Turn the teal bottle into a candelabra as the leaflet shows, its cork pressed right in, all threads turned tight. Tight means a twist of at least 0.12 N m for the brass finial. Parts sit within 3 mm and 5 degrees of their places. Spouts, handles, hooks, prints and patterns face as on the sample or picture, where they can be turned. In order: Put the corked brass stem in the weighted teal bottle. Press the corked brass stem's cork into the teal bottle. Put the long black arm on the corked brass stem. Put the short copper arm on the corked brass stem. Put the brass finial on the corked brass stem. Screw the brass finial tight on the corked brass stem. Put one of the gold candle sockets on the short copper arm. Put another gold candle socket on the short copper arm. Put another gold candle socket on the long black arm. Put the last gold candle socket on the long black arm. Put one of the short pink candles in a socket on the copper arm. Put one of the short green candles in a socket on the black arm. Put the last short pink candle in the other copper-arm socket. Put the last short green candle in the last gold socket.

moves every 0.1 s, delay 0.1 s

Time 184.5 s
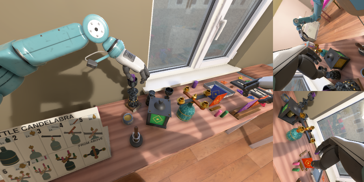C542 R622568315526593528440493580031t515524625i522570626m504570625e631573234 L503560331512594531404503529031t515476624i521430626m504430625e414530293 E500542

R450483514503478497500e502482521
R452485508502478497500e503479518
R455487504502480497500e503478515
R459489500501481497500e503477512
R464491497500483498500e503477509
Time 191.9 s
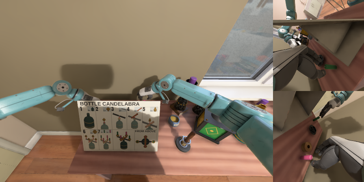C542 R517615356505593536401500514029t515524625i522569626m504569625e590568289 L445615335505594534401500516030t515476624i521431626m504431625e382556267 E500542

hold
hold
R501500500 L501500500
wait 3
R500510499 L500509501
R499519499 L500519501
R499523500 L500522501
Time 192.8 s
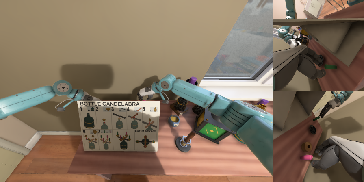C542 R517616356505593536401500514029t515524625i522569626m504569625e590568289 L446616336505594534401500516030t515476624i521431626m504431625e382556268 E500542

R500519501 L500518500
R501512500 L500511500
hold
hold
hold
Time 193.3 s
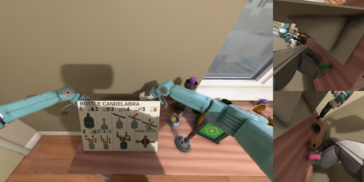C542 R517624356505593536401500514029t515524625i522569626m504569625e589572288 L446624336505594534401500516030t515476624i521431626m504431625e384560268 E500542

hold
R499500500t500506500i500494500m500495500 L499500499500500499500t500496500i500506500m500505500
L499501499
R499501500t500506500i500494500m500495500 L499502499i500506500m500505500
Rt500506500i500494500m500495500 Lt500496501i500506500m500505500
R499502500t500505500i500494500m500495500 L500501500t500497500i500506500m500505500
Rt500506500i500494500m500495500 L500501500t500496500i500507500m500505500
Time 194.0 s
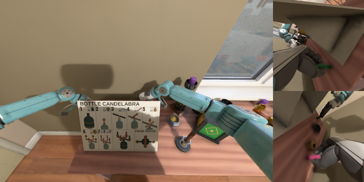C542 R516624356505593536401500514017t515531625i522562626m504564626e589572288 L445624335506594534401501516019t515472624i521438626m504437625e383560268 E500542

R500502500500500499500t500501500i500499500m500494500 L500502500t500495500i500507500m500505500
R501501500t500503499i499497499m500499499 L500500500t500499500i500501499m500505500
R500492500t501510497i499494498m500498499 L500492500m500505500
R501481500t502517494i499489496m500497498 L500481502t501497499i500504498m500501499
R506466499t502519494i499488496m500495498 L503467506t501489497i499510498m500501499e499484504
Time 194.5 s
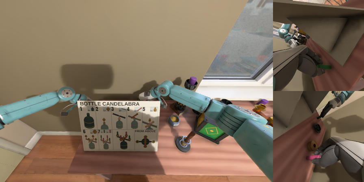C542 R516624356506593536401501514011t515533625i521559626m504560625e588572288 L445623335506594534401501516013t515471625i521442626m504443626e383560268 E500542

R514458497 L507458511t501483496i499513497m500503498
R524455495t502517494i499488495m501494497 L511452517t501484495
R531456493t502517494i499487495 L513450521t502485496
R533454491t502519493i499486495m501493497e529477491 L514448521m501505498
R529453488i499487495e527476490 L515448519500499500500t503485496
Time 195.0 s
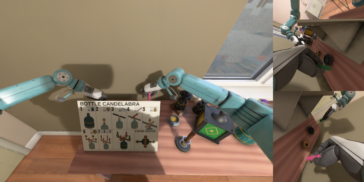C542 R525603354506593536401501514009t515535625i521558626m504559625e598563287 L449602342506594534401501516009t514468624i522445626m504443625e386552273 E500542

R521451483e522477491 L514447513
R512451478e517478492 L514445507t503484495i499512495
R502452474e512478495 L514445499m500505497
R494454470 L514446491t503483495e504474502
R489457469 L512448484e501474499
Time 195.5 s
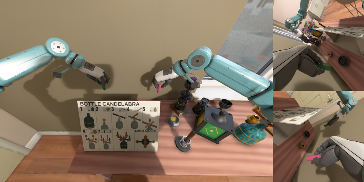C542 R534578344506593536401500514009t514535624i521558626m504559625e609551283 L457574348506594534401501515009t514468625i522445626m505443625e392541280 E500542

R488461471 L512448479e501475498
R490471478 L511452477t504482494e501478497
R493480486 L510456479m500506497e502479497
R496490493 L508466484i497512495
L505478489
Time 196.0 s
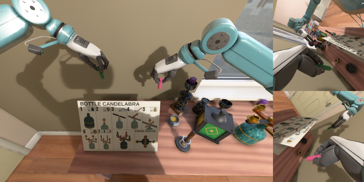C542 R530560331506593536401501514009t514535624i521558626m504559625e609542283 L463548337506594534401500515009t514468624i523445626m504443625e393528279 E500542

L503489495t504481494i498513495
R500500500500499501500 Li499514495
L500500500i499515494
R500500500500500500500
hold
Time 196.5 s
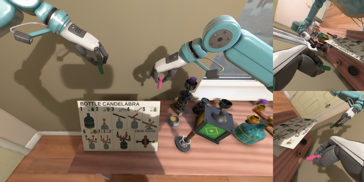C542 R529560331505593536401500513009t514535624i521558626m504559625e609542283 L464542335506594534401500515009t514468624i521445626m504443625e393525279 E500542

hold
hold
B500499500
B499495500
B496488500
B493479500
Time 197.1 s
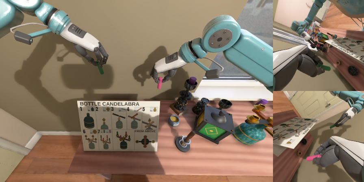C542 R529560331505593536401500514009t514535624i521558626m504559625e609542283 L464542335506594534401501515009t514468625i520445626m504443625e394525279 E500542

B491470500
R502500500 B489463500
B486456500
B484450500
B483444500
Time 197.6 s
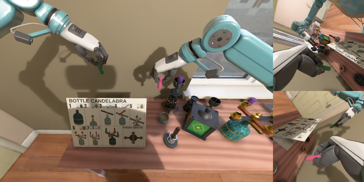C542 R529560331505593536401500514009t514535624i521558626m504559625e609542283 L464542335506594534401501515009t514468625i520445626m504443625e394525279 E500542

B482440500
B481437500
Rt504519493 B480436500
B480435500
B480435500
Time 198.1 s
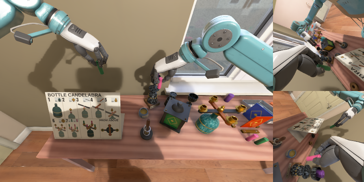C542 R529560331505593536401500514009t514535624i521558626m504559625e609542283 L464542335506594534401501515009t514468625i520445626m504443625e393525279 E500542

B481436500
B481439500
B482443500
B484448500
B486453500
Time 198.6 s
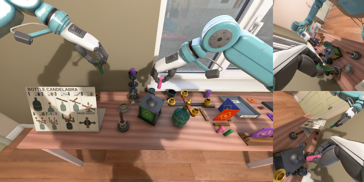C542 R529560331505593536401500514009t515535624i521558626m504559625e609542283 L464542335506594534401500515009t514468625i520445626m504443625e393525279 E500542

B488460500
B490467500
B492475500
Lt503480493m500505498 B495484500
B498493500
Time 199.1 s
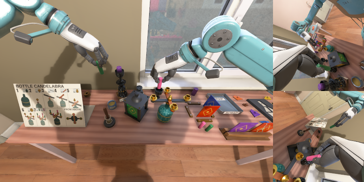C542 R529560331505593536401500514009t515535624i521558626m504559625e609542283 L464542335506594534401500515009t514468625i520445626m504443625e393525279 E500542

hold
hold
hold
Rt502519493
hold
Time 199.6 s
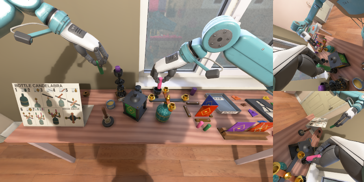C542 R529560331505593536401500514009t515535624i521558626m504559625e609542283 L464542335506594534401500515009t514468624i520445626m503443625e393525279 E500542

hold
hold
hold
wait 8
R508502509499500501500
R517503519498500501500
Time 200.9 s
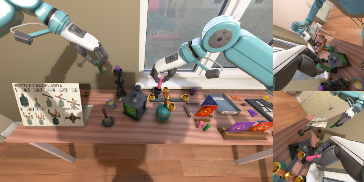C542 R529560331505593536401500514009t515535624i521558626m504559625e609542283 L464542335506594534401500515009t514468624i520445626m503443625e393525279 E500542

R527505530497500502500
R532508535496500502500
R531516534496500502500
R525522528496499502500
R515523517
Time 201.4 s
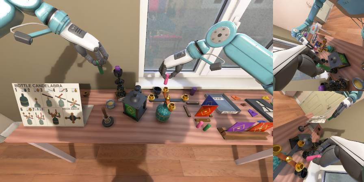C542 R542564345502595530401498514009t515535624i521558626m504559625e610545282 L464542335506594534401500515009t514468624i520445626m503443625e393525279 E500542

R505520506499500500500
R500512501
R500504500
hold
hold
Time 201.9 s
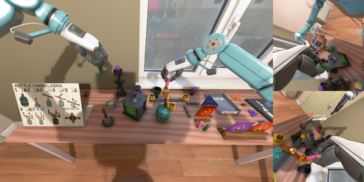C542 R546572349501596528401497513009t515535624i521558626m504559625e610549282 L464542335506594534401500515009t514468624i520445626m503443625e393525279 E500542

hold
hold
hold
R499500500
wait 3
R499501499500500501500
R499503499
R500504500
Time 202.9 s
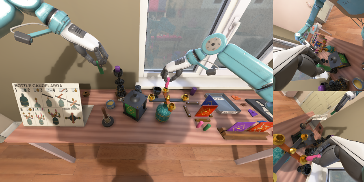C542 R545572349501596528401497513009t515535624i521558626m504559625e610549282 L464542335506594534401500515009t514468624i520445626m503443625e393525279 E500542

R500504500
R500506500
R500508500
R501510500
R501511500
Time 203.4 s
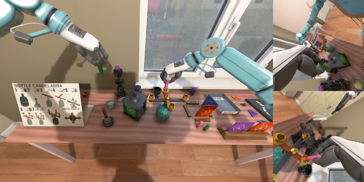C542 R545575349500596528401496513009t515535624i521558626m504559625e610551282 L464542335506594534401500515009t514468624i520445626m503443625e393525279 E500542

R500512500
R500513500
R501512500
R501510500
R500508500
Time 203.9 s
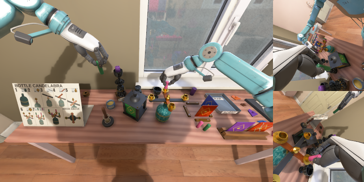C542 R545578349500596528401496513009t514535624i521557625m504559625e610553281 L464542335506594534401500515009t514468624i520445626m503443625e393526279 E500542

hold
hold
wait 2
R501506501t502510498i500494498m500497499 L510503501
R501504501t501500500i500499500m500499500 L521507500499500500500
R501503500t500499500i500501500m500501500 L534511500498500500500
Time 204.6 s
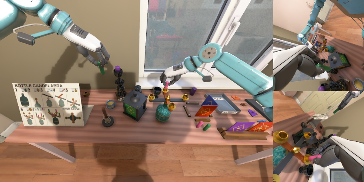C542 R545579349500596529401496513009t514534625i521557625m504559625e611553281 L467543335506594534401501515009t514468624i520445626m503443625e394526280 E500542

R501502500t500499500i500502500m500502500e501497500 L541513501498500500500
R501501500t500499500i500502500m500503500 L547515500498500500500
R501498500t500498500i500503500m500503500 L548515500498500499500e528497517
R500490500t501491500i500510500m500509500 L549516500497500499500
R500482500i500511500 L548515500
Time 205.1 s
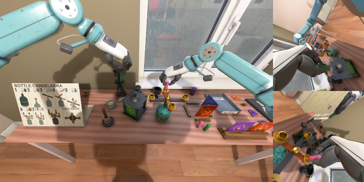C542 R545578349500596528401496513015t514531625i521561626m504563625e611552281 L489550334506595530401501515009t514468624i520445626m503443625e405525288 E500542

R501476500500503500500t501494500i500507500m500505500 L549516499498500500500
R503474498500506500500 L549516499498500500500
R512475492500511500500t501500500 L548517499497500499500e538502512
R523479485500515499500 L545519499e535502509
R534488477500518499500 L536525500498499499500
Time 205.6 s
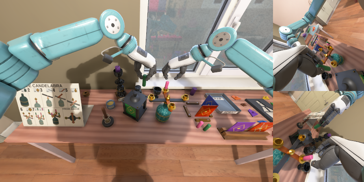C542 R549566347504596528403497524030t515524625i521569626m504569625e612547280 L514559334506597525401502515009t514468624i520445626m503443625e424526295 E500542

R540498472500518499500 L524531500498499500500
R542509472500518499500 L511528500
R540516473500519499500 L504520500
R536526475500519499500 L500510500500500499500
R532533478500518499500
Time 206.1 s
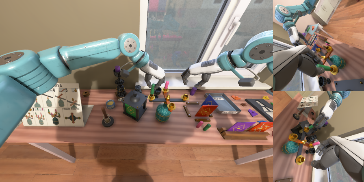C542 R570568333514596525417498555030t515524625i521569626m504569625e628546262 L523571333506597523401503514009t514468624i520445626m503443625e433532298 E500542

R530539480499518499500
R529541481499518499500
R528542481500518499500
R527542481500518499500 L500500500
R527543482500518499500
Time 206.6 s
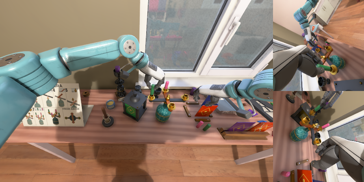C542 R585589322523595519439499579030t515524625i521569626m504569625e636546241 L523572333507597523401503514009t514468624i520445626m503443625e433533298 E500542

R526543484500517499500
R519544488500517499500
R512542492500515500500
R506534496500510500500 Lm501504499
R502523499500505499500
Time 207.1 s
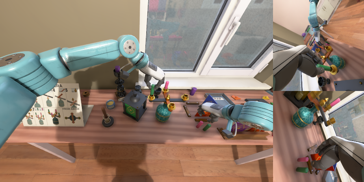C542 R596611315528595511464500593030t515524625i521569626m504569625e637547234 L523572333507597523401503514009t514468624i520445626m503443625e433533298 E500542

R499512500
hold
Lt504481494m500506498
hold
hold
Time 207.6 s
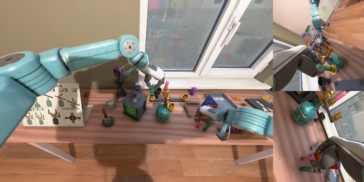C542 R596615315530595510467500594030t515524625i521569626m504569625e637549235 L523572333506597523401503514009t514468624i520445626m504443626e433533298 E500542

hold
hold
L499500500
hold
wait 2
L500503500501500499500
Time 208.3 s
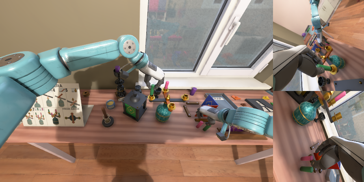C542 R596615315530595510467500594030t515524625i521569626m504569625e637549235 L523572333506597523401503514009t514468624i520445626m504443626e432533298 E500542

L501506500502500499500
L501506500502500499500
L500505500
L500506500
L500508500
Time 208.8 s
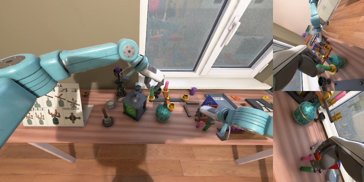C542 R596615315530595510467500594030t515524625i521569626m504569625e637549235 L523574334508597525401504514009t514468624i520445626m504443626e431534298 E500542

L500510500
L499512500
L499513500
L500513500
L500511501
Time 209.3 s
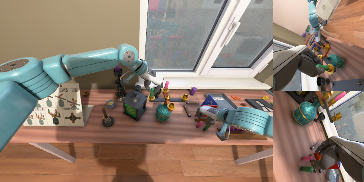C542 R596615315530595510467500594030t515524625i521569626m504569625e637549235 L523578334508596525401505514009t513468624i520445626m504443626e431536298 E500542

L500509501
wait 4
Lt505480493m501505497
hold
hold
R501510501 L499507500t503490497i500507497m500502499
R501519501 L499506500t500500501i500500501m500500501
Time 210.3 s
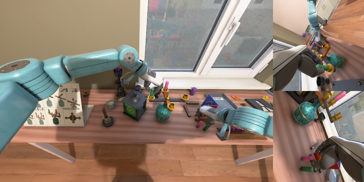C542 R596615315530595511467500594030t515524625i521569626m504569625e637549236 L523579334508596525401505514009t513468624i520445626m504444625e431537299 E500542

R501522501 L500504501t500501500i500499500m500499500
R501518501 L500503501t500501500i500499500m500499500
R500511501 L500502501t500502500i500496500m500498500e501497500
L499500500t500502499i500492500m500497500
L499494500t502507500i500485498m500491500
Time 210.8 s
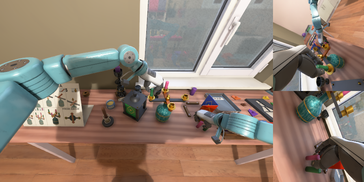C542 R596624315530595511467500594030t515524625i521569626m504569625e636552237 L523578334508597525401504514013t513472625i520445627m504442625e431536298 E500542

L500487500t502505500i500486497
L501481500t502502500i500493498
L500480500t501497500i501499500
L500482500
L500487500
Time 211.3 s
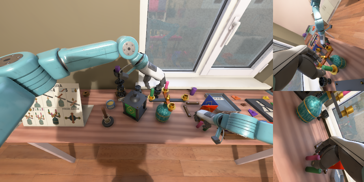C542 R596624315530595510467500594030t515524625i521569626m504569625e636552237 L523571333508597525401504514027t515474624i521432625m504433625e431533298 E500542

L500493500i500501500
hold
hold
hold
R501501500t500507500i500494500m500495500 L489502496
R501502499 L476504492e474500495
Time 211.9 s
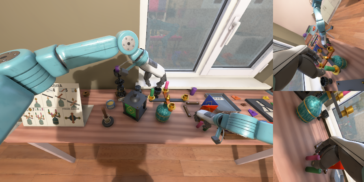C542 R596624315530595510467500594030t515524625i521569626m504569625e636552237 L523568333508597525401504514024t515473624i521433625m504433625e432531298 E500542

R500502499i500494500m500495500 L461506487e460501491
Rt500506500i500494500m500495500 L453508483e452504486
R500501500t500505500i500494500m500495500 L448510481e449508482
R500501500t500506500i500494500m500495500 L447509481e449508477
R500502500t500501499i500498499m500495500 L446509480e451509473
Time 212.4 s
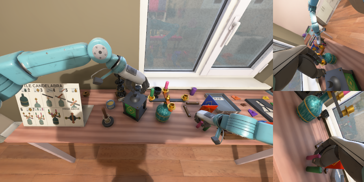C542 R596625315529595510467500594013t515533625i521560626m504561625e636552237 L501572326508596525401504514024t515473624i521433625m504433625e411533292 E500542

R500501500m500497500 L447509481e453509469
R500493500t501510497i499493498m500498499 L449509482e457508467
R500482500500498500500t501517495i499489497m500498498 L453508483
R495468500500492500500t501517495m500497498 L463506487
R489460499500487500500 L476504491
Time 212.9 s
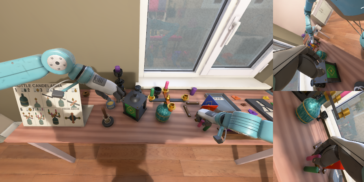C542 R596620315529595511464500593010t515534624i521559626m504560625e637551236 L475576316508596525401505514024t515473624i521433625m504433625e388537276 E500542

R479457499500484500500m501495498 L488503496
R471457499500482500500t502516495i499488496
R465458498500482500500
R464458498500482501500t502518494i499487495m500494497
R464459498499482501500t502519493e497497518
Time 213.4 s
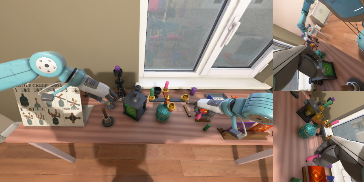C542 R582598315525595520438500579009t515535624i521559626m504560625e637546235 L470577315508597525401504514024t515473624i521433625m504433625e383539271 E500542

R465459498499482500500i499486495
R465458498500482500500 L500500500
R464459498500482500500
R463461500500482500500
R462466503500482500500
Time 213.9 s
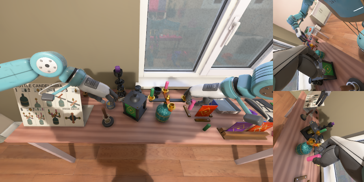C542 R563576314517595526416500554009t515535624i521559626m504559625e634545248 L470577315508597525401504514024t515473624i521433625m504433625e383539271 E500542

R460479509500482501500
R462493513500484501500e479501537
R475506510500490500500
R490513504500495500500
R498511501
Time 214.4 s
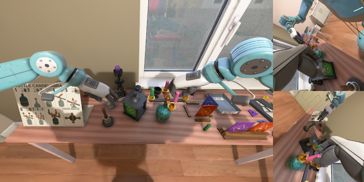C542 R546570318510595530405500531009t515535624i521559626m504559625e625545266 L470577314508597525401504514024t515473624i521433625m504433625e383539271 E500542

hold
hold
hold
hold
R501500500498500502500
R501501500496500504500
